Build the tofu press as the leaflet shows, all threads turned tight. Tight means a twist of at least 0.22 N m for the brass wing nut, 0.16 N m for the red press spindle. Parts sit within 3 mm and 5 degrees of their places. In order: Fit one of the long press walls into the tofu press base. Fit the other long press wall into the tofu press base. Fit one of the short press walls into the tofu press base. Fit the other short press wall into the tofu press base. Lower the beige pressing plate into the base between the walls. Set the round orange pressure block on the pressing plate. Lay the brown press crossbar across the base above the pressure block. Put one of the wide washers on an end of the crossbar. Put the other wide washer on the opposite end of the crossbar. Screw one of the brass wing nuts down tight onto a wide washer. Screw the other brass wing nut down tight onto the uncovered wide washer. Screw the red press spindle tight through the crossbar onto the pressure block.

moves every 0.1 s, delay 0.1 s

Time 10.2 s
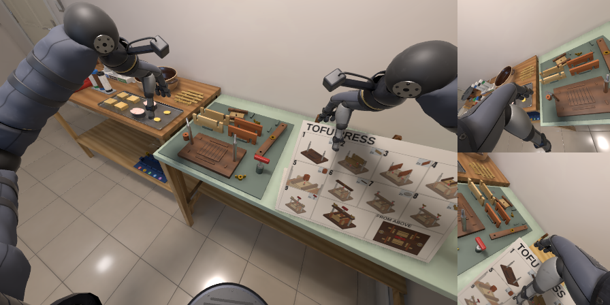C547 R566574338500600500509500600096t515488623i521606624m504606625r487607622l472604602e627555272 L450567359500600500491500400096t515512623i521394624m504394625r487393622l472396602e389560298

hold
R500498500 L500498500
R500493500e500493500 L500493500e500493500
R500486500e500486500 L500486500e500486500
R500480499e500481500 L500480499e500480500
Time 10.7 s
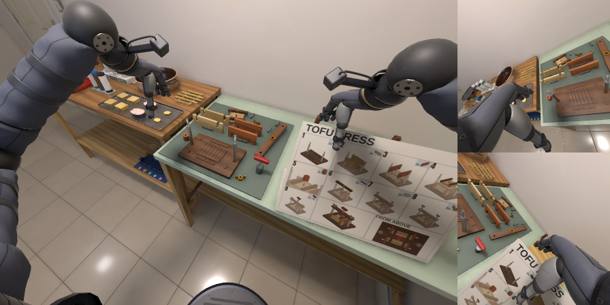C547 R566574338500600500509500600096t515488623i521606624m504606625r487607622l472604602e627556272 L450566359500600500491500400096t515512623i521394624m504394625r487393622l472396602e389560298

R500475499e499478501 L500475499e501478501
R500473500e499476501 L500473500e501476501
R500475500e500476501 L500475500e501477501
R500480500e500479500 L500480500e500480500
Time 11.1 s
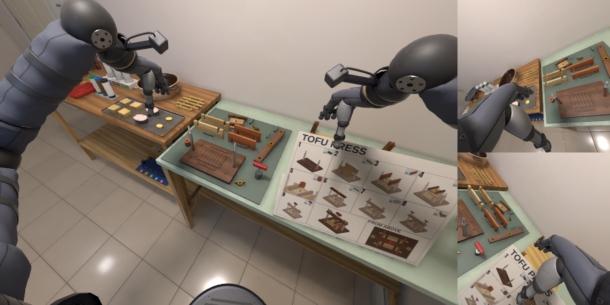C547 R566572338500600500509500600096t515488623i521606624m504606625r487607622l472604602e627555272 L450565359500600500491500400096t515512623i521394624m504394625r487393622l472396602e389560298

R500481500e500481500 L500481500e500481500
R500480500e500481500 L500481500e500480500
R500481500e500481500 L500482500e500481500
R500483500e500483500 L500483500e500483500
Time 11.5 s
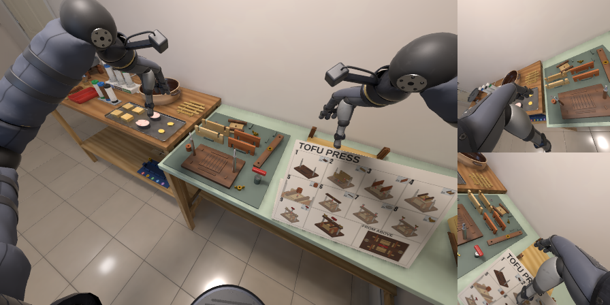C547 R566572338500600500509500600096t515488623i521606624m504606625r487607622l472604602e627555272 L450565359500600500491500400096t515512623i521394624m504394625r487393622l472396602e389559298

R500485500e500484500 L500484500e500484500
R500484500e500484500 L500484500e500484500
R500484499e500484500 L500484499e499484499
R500482499e500482500 L500482499e500482500
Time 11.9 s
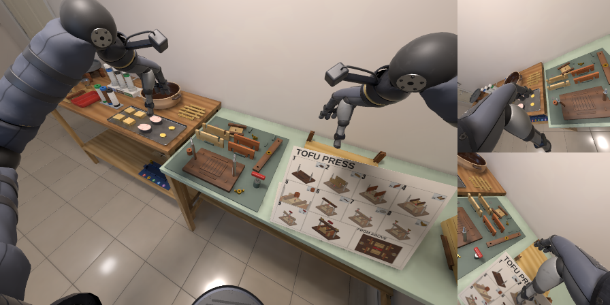C547 R566572338500600500509500600096t515488623i521606624m504606625r487607622l472604602e627554272 L450565359500600500491500400096t515512623i521394624m504394625r487393622l472396602e389559298

R500484500e500483500 L500483500e500483500
R500487500e501484499 L500487500e499485499
R500492500e501488498 L500492500e498489498
hold
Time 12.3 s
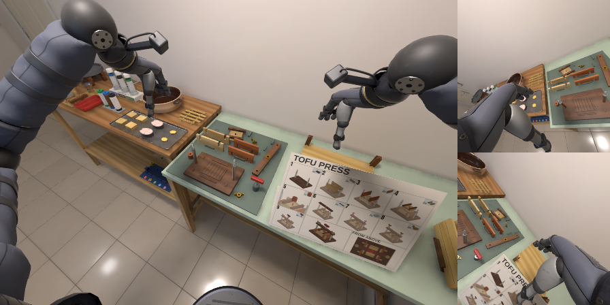C547 R566573338500600500509500600096t515488623i521606624m504606625r487607622l472604602e627555272 L450565359500600500491500400096t515512623i521394624m504394625r487393622l472396602e389559298

hold
hold
hold
hold
B503500500
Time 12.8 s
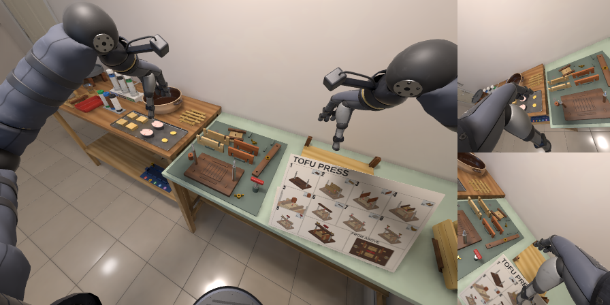C547 R566574338500600500509500600096t515488623i521606624m504606625r487607622l472604602e627554272 L450566359500600500491500400096t515512623i521394624m504394625r487393622l472396602e389559298

B513500500
B527500500
B541500500
B551500500
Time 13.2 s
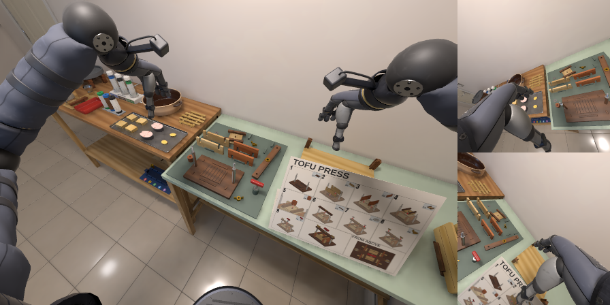C547 R566573338500600501509499600096t515488623i521606624m504606625r487607622l472604602e628555274 L450565360500600501491501400096t515512623i521394624m504394625r487393622l472396602e389559300

B558500500
B561500500
B559500500
B554500500
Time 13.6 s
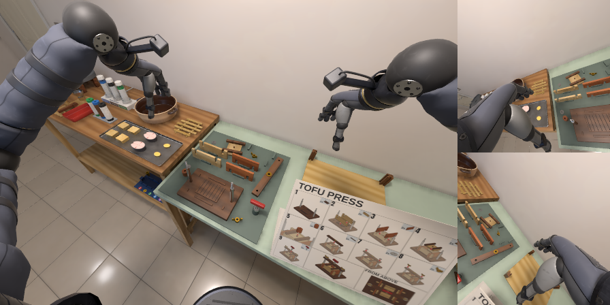C547 R566574338500600500509500600096t515488623i521606624m504606625r487607622l472604602e627554271 L450566359500600500491500400096t515512623i521394624m504394625r487393622l472396602e389559297

B545500500
B534500500
B520500500
hold
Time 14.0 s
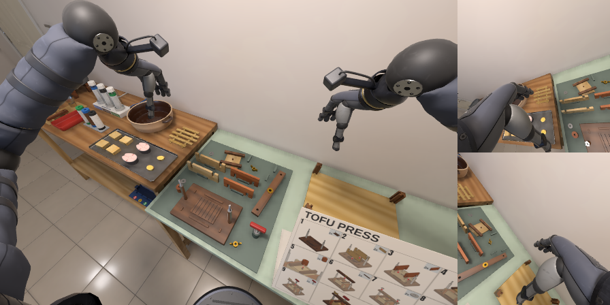C547 R566574338500600499509501600096t515488623i521606624m504606625r487607622l472604602e627554270 L450567359500600499491499400096t515512623i521394624m504394625r487393622l472396602e389559296

hold
hold
hold
hold
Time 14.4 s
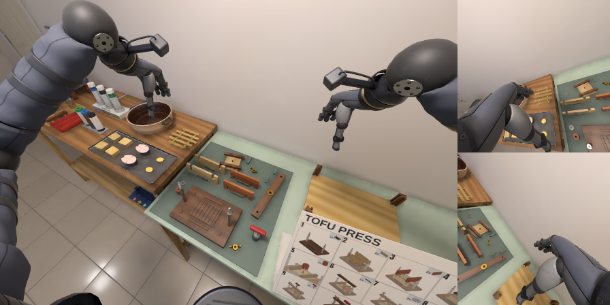C547 R566573338500600500509500600096t515488623i521606624m504606625r487607622l472604602e628554273 L450566359500600500491500400096t515512623i521394624m504394625r487393622l472396602e389559299

hold
hold
hold
hold
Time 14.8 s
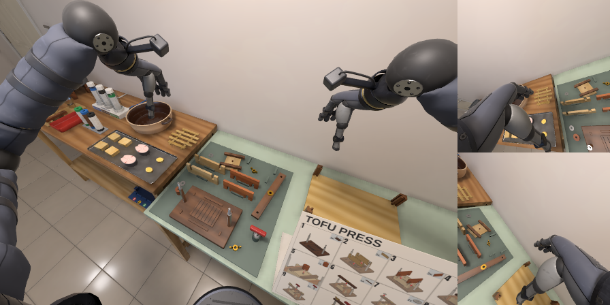C547 R566574338500600500509500600096t515488623i521606624m504606625r487607622l472604602e627554271 L450566359500600500491500400096t515512623i521394624m504394625r487393622l472396602e389559297

hold
Li501500500r500516501l500505502
Li502500500m501500500r500543492l502529507
Lm502500500r502563465l506558492
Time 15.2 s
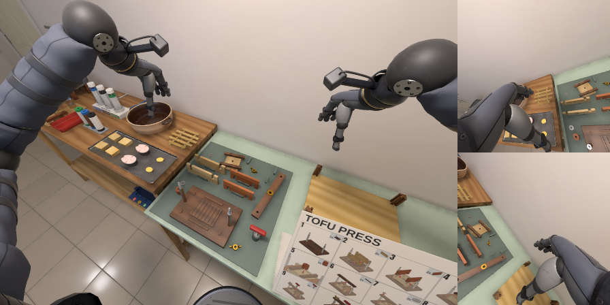C547 R566574338500600500509500600096t515488623i521606624m504606625r487607622l472604602e627554272 L450566359500600500491500400096t515512623i521394624m504394625r488396622l472397603e389559298

Li502500500r503549448l507559464
Lr502524456l505535455
Lr501504479l501508466
Ll500499486
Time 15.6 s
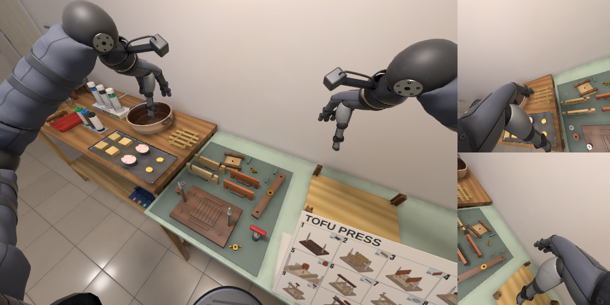C547 R566573338500600500509500600096t515488623i521606624m504606625r487607622l472604602e627554272 L450566359500600500491500400096t515512623i524395624m506394625r490460575l479462575e389559298

Lr500500498
Ri499500500m500496500 Lr500499496l501500497
Ri497500500m500476497r500484501l500495502 Ll500500498
Ri496500500m501449480r500456492l502471507 Lr500500498
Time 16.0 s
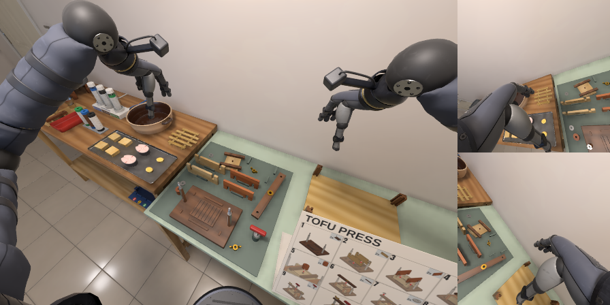C547 R566574338500600500509500600096t515488623i521606624m504606625r487607622l472604602e627554272 L450566359500600500491500400096t515512623i524395624m506394625r490460568l479461561e389559298

Ri495500500m502444456r502437465l506442492
Rm502464456r503451448l507441464
Rm501487472r502477456l505465455
Rm501497491l502491465
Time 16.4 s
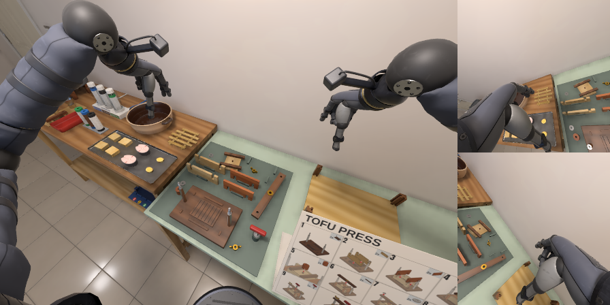C547 R566574338500600500509500600072t515488623i515605624m506545582r490540581l479540584e627554272 L450566359500600500491500400096t515512623i524395624m506394625r490460566l478461560e389559298

Rm500499495r500500495l500501486
Rr500500498
Rr500500498l500500498
Rt500504501i500497501r500501497
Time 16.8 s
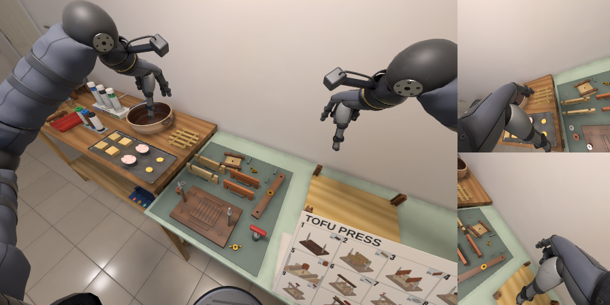C547 R566574338500600500509500600072t515488623i515605624m506543575r490540569l479539561e627554272 L450566359500600500491500400096t515512623i524395624m506394625r490460566l478461560e389559298

Rr500500498
Rt500503501
Rr500500499
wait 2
L502510501500501500500t500494501i500510501m500507500
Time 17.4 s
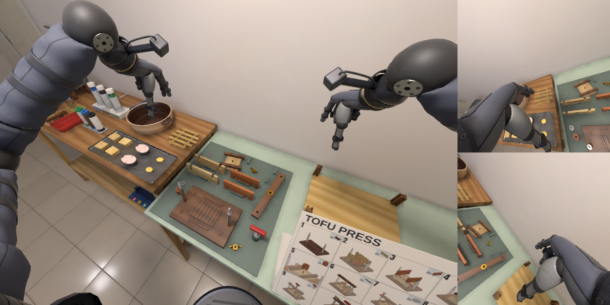C547 R566574338500600500509500600067t515491624i515603625m506544575r490540566l478539560e627554272 L450566359500600500491500400096t515512623i524395624m506394625r490460566l478461560e389559298

L505520502500503500500t500488501i500515501m500512500
L506528504500504500500i500514500m500512500
L507531504500504500500t500487500i500511500m500512500
L508533504500504500500t500487500i500512500m500512500
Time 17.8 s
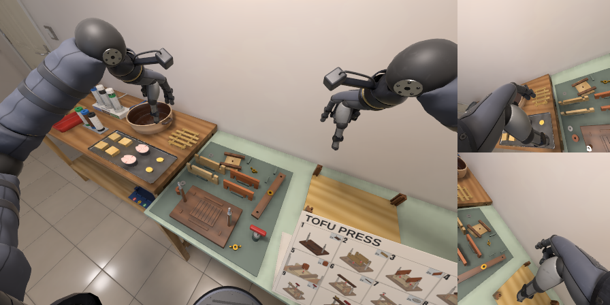C547 R566574338500600500509500600067t515491624i515603625m506544575r490540566l478539560e627554272 L451573360500600500487500401081t515502624i524409625m506404625r490460566l478461560e388563297

L508533504500505500500t500486500i500513500m500512500
L508534504500505500500t500487500i500512500m500512500
L508534504500504500500t500489500i500512500m500512500
L508534504500504500500t500490500i500505500m500512500
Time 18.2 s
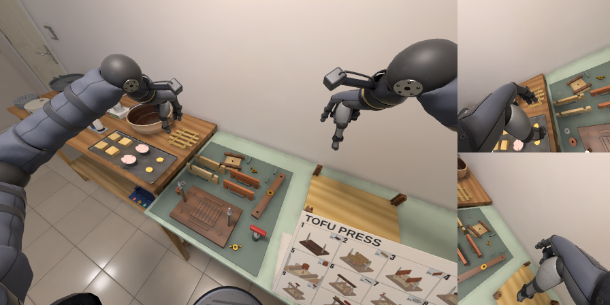C547 R566574338500600500509500600067t515491624i515603625m506544575r490540566l478539560e627554272 L455588362500600500481500402051t515487624i524423625m506419625r490460566l478461560e388569295

L508534504500505499500t500491500i500505500m500510500
L508534504501505499500t500496500i500504500m500505500
L508534504501504500500t500497500m500503500e502511498
L508533504500504500500t500501500i500501500
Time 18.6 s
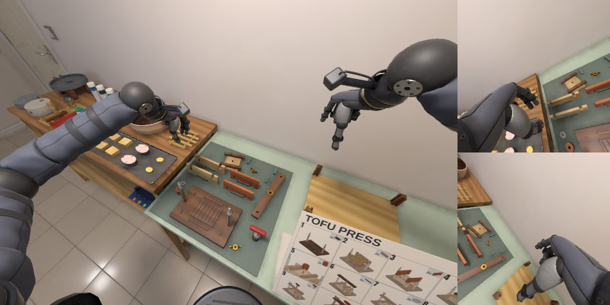C547 R566574338500600500509500600067t515491624i515603625m506544575r490540566l478539560e627554272 L458603364500600500474500404030t515476624i524431625m506431625r490460566l478461560e389576294

L508533504500505500500t500494499i499503499m500504499r500500499l500500499
L508533504500505500500t500498500i500500499m500501500l501500500
L508534504500504500500t500495499i500503499m500502499
L508534504501504500500t500501501i500499501m501499501
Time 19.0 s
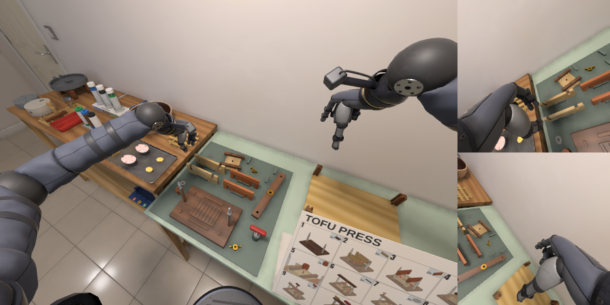C547 R566573338500600500509500600067t515491624i515603625m506544575r490540566l478539560e627554272 L462617366500600499467499406024t515473624i523434625m506434625r490460566l479461559e391581294

L508534504501505500500i500499501
L508534504500505500500
L508533504500504499500m500499500
L508532504500504500500
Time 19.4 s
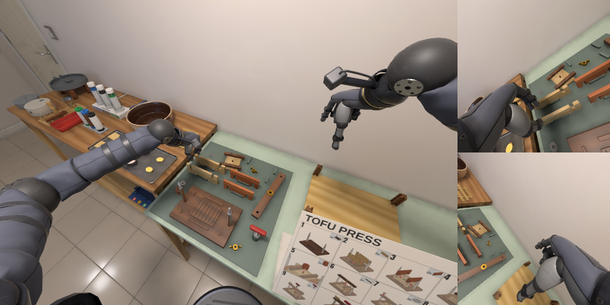C547 R566573338500600500509500600067t515491624i515603625m506544575r490540566l478539560e627554272 L465632368500600500461499408026t515474625i523433625m507433626r490460566l479461559e394587293

L508531504500504500500e509509501
L507528503501504500500
L505525502501503500500
L503521501500502500500
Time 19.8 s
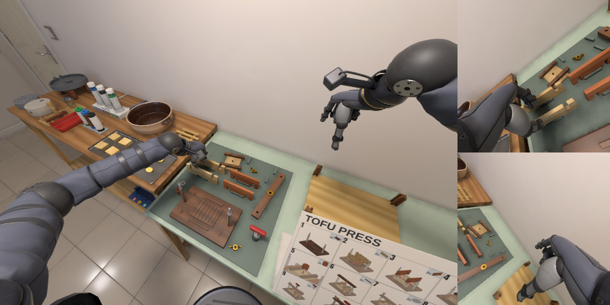C547 R566574338500600500509500600067t515491624i515603625m506544575r490540566l478539560e627554272 L468645370500600500455500411027t515474625i523433625m507432626r490460566l479461559e398592294

L501517501
L500510500
hold
hold
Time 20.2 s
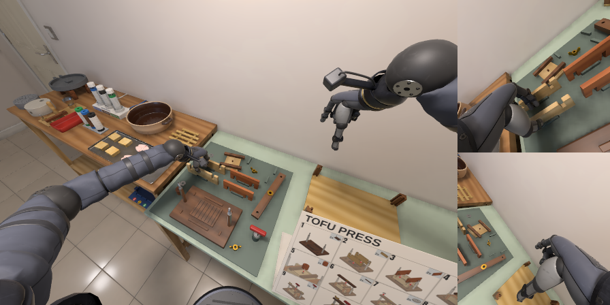C547 R566574338500600500509500600067t515491624i515603625m506544575r490540566l478539560e627554272 L469653370500600500454500411027t515474625i523433625m507432626r490460566l479461559e400595293

L500499500
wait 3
L500508500
L499517500t500494500i500505500m500505500
L499520499t500493500m500506500
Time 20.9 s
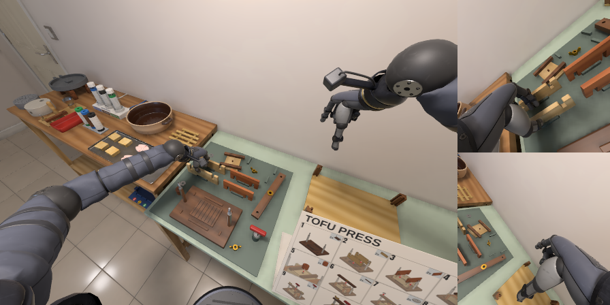C547 R566574338500600500509500600067t515491624i515603625m506544575r490540566l478539560e627554272 L469654370500600500454500411027t515474625i523433625m507432626r490460566l479461559e401595293

L500517500i500506500m500506500
L500510500t500494500i500506500m500506500
Lt500494500i500506500m500506500
Lt500494500i500506500m500506500
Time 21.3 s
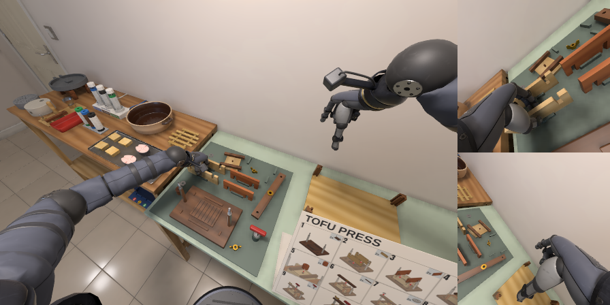C547 R566574338500600500509500600067t515491624i515603625m506544575r490540566l478539560e627554272 L469661370500600500454500411013t515467625i524439626m507439626r490460566l479461559e402598293

Li500506499m500506499
Lt500495498i500502499m500502499
Lt501490496i499503498m499503497r500499499l500500499
Lt501485494i499504498m499504497r500500497l500500497
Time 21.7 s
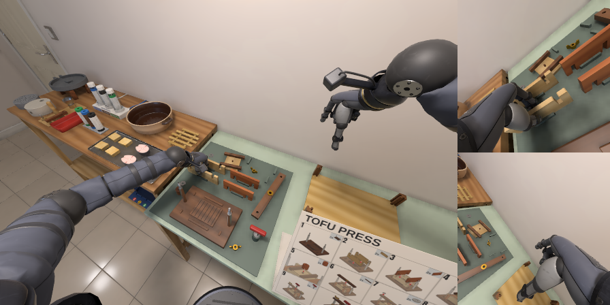C547 R566574338500600500509500600067t515491624i515603625m506544575r490540566l478539560e627554272 L469661370500600500454500411007t515465625i524443626m507443626r490460566l479461559e402598293

Lt501486495i499506498m499506497
Rt500504500i500493501 L500497500t501488496r500500497
Rt500512500i500485501 L500485499r500500497l501499498
Rt500512500 L500470498l501499498
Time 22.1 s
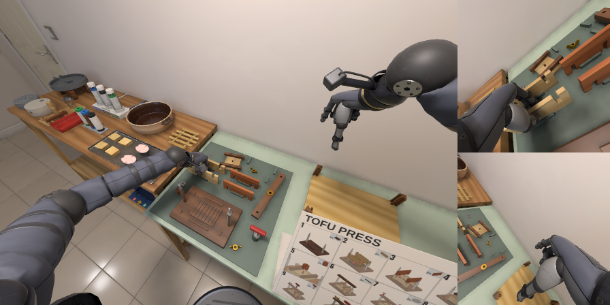C547 R566574338500600500509500600065t515492624i515601625m506544575r490540566l478539560e627554272 L469661370500600500454500411006t515463624i524443626m506443625r490460563l479461557e402598293

Rt500511500i500490500 L501459493r500500497l501499498
Rt500512500i500490500 L501454486r500500497l500500498e484482500
Rt500504500i500498500 L501457476e482482497
Rt501515499i501487499m500500498r500500498l500501498 L502462467500500501500r500499497l500500498
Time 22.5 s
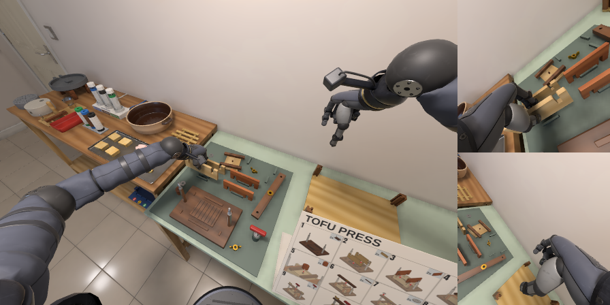C547 R566574338500600500509500600042t515507625i515585626m506544575r490540566l478539560e627554271 L469645367500600500454500411006t515463624i524443626m506443625r490460560l479460554e397592293

Rt500503500i500496500m500500499r500501500l501500500 L503468460
Rt500503500r500500501 L503472456
Rt500506499i500493499r500500501l501500500 L502474454500500501500r499499499l500499499
Rt499500500i499501500m500500501 L502475454
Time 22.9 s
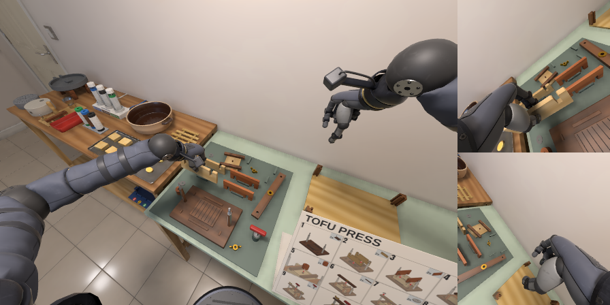C547 R566574338500600500509500600031t516515624i515578626m506544574r490540566l479539560e627554272 L470629348499600501454500411006t515463624i524443626m506443625r490459557l479460552e388586287

L503476454
L503477454i498507497r500498499l500499499
Ri500502500 L503481453500500501500e493492496
Rl500500501 L503489453
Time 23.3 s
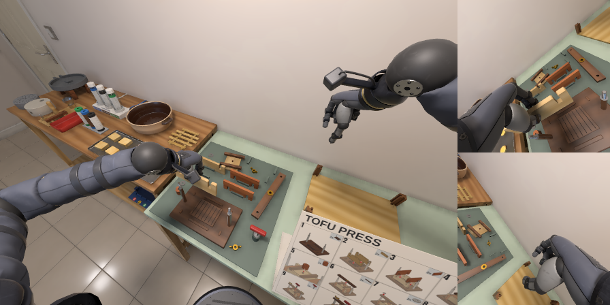C547 R566574338500600500509500600030t515516624i515578626m506544574r490540566l479539559e627554272 L471620331498600501454501411005t515463624i524443625m506443625r490458556l478459551e384584284

L503511463
L502534476
L500548489
L500551497
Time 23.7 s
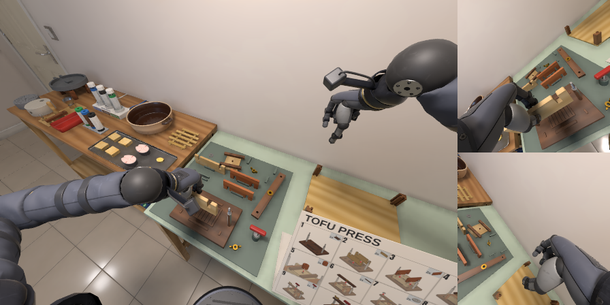C547 R566574338500600500509500600031t515515624i515579626m506544574r490540566l479539560e627554272 L473624316497600502454500411005t515463624i524443625m506443625r490457556l478458551e383586281

L500550500
L500545499
L500538499e502510493
L500529499
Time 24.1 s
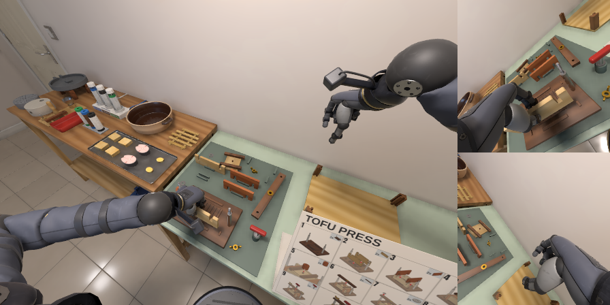C547 R566574338500600500509500600031t515515624i515579626m506544574r490540566l479539560e627554272 L472645315497600501454500411005t515463624i524443625m506443625r490457556l478458551e383594274

L500516500
hold
hold
hold
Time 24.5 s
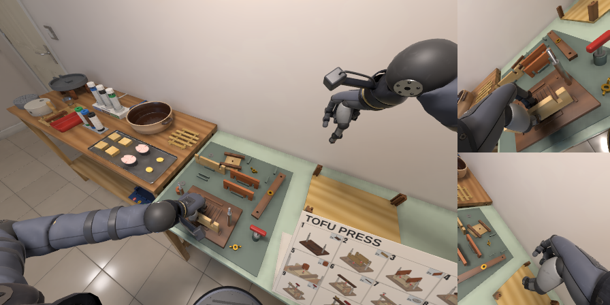C547 R566574338500600500509500600031t515515624i515579626m506544574r490540566l479539560e627554272 L473653315497600501454500411005t515463624i524443625m506443625r490457556l478458551e384596273

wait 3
L499501500501500500500
L499503499504500499500
L499505498504500498500
L500505497502500499500
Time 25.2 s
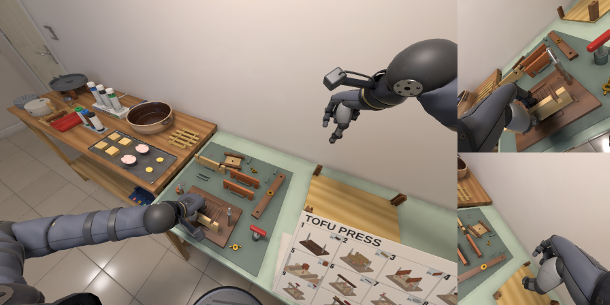C547 R566574338500600500509500600031t515515624i515579626m506544574r490540566l479539560e627554272 L472654315498600504454502411005t515463624i524443625m506443625r490457556l478458551e383596272

L501504499
L502502499
L502501499500500499500
L501502499499500498500
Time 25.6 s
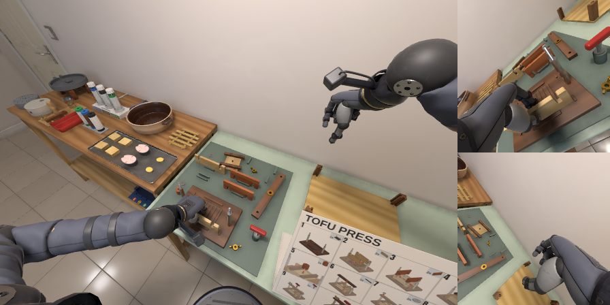C547 R566574338500600500509500600031t515515624i515579626m506544574r490540566l479539560e627554272 L473655314499600506454504411005t515463624i524443625m506443625r490457556l478458551e384597271

L499503500499500498500
L498503501499500498500
L498502501
hold
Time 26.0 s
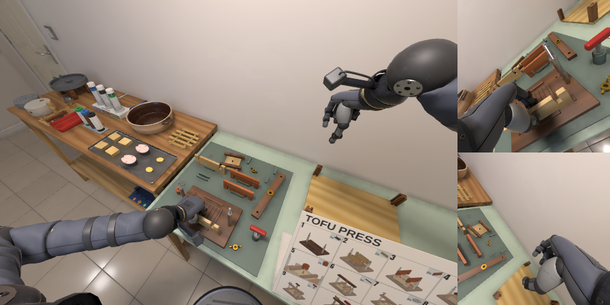C547 R566573338500600500509500600031t515515624i515579626m506544574r490540566l479539560e628554272 L473657314501600504454505411005t515463624i524443625m506443625r490457556l478458551e383597270

L500501500
hold
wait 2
Rt500505500i500495500 Lt501494499i499503499m500503499
L500500500t500501500i500501500m500501500
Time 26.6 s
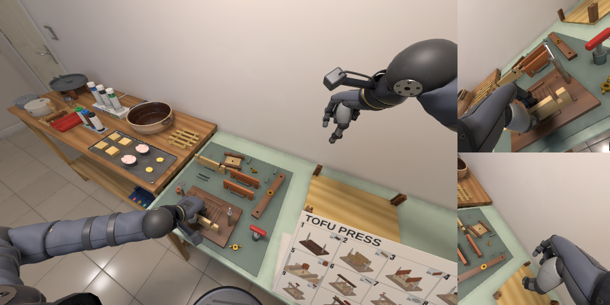C547 R566574338500600500509500600031t515515624i515579626m506544574r490540566l479539560e627554272 L472657314502600504454505411005t515463624i524443625m506443625r490457556l478458551e383596270

Rt500505500i500494500 Lt500501500i500498500m500498500
Rt500505500i500494500 L500496500t500502500i500497500m500497500
Rt500504500 L500482501t500503500i500496500m500496500
Rt500500499i500498500 L500466504t500499500i500501500m500501500
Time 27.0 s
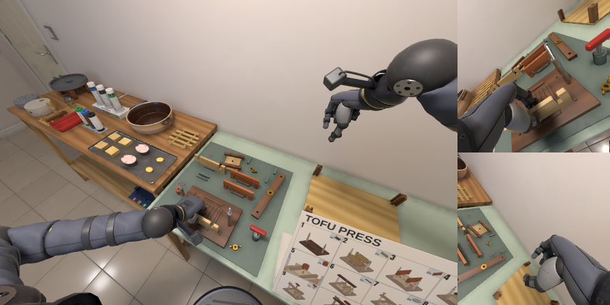C547 R566574338500600500509500600021t515521625i515572626m506543574r490540566l479539560e627554272 L472655314502600504454504411010t515466625i524441625m506441626r490457556l478458551e382596270

Rt501507498i501492498m500500499r500500499l500500499 L501463518t500507500i500493500m500493500r500502502l500501502
Rt500502500i500499500m501500500r501500500 L502469534499500500500r500501504l500501503
Rt500505500i500494499m500500499r500500499 L504484546i500493500r500503505l501502506
Rt501509499i501491498m500500497r500500497l500500498 L504498553499500501500r500501506l500501504e515497525
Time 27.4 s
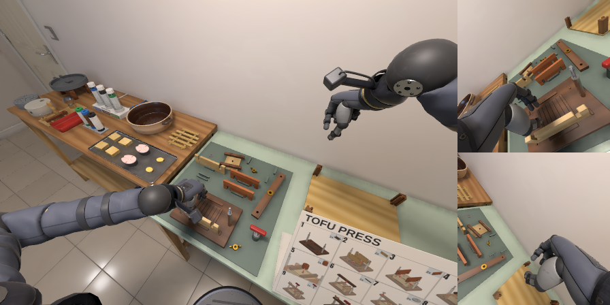C547 R566573338500600500509500600015t515526624i516567625m507543574r490540566l479539559e627554272 L473641324502600504454504411022t514472625i524435625m506434625r490458558l478459553e383592276

Rt500499500i500502500m500500501r499500500l500500501 L504506555499500501500e518499525
Ri499505501r500500501 L504507555r500500504l500500502e520501524
Rt499494501m500500502 L504508554500500500500e522502523
L504508554500500500500r500500502
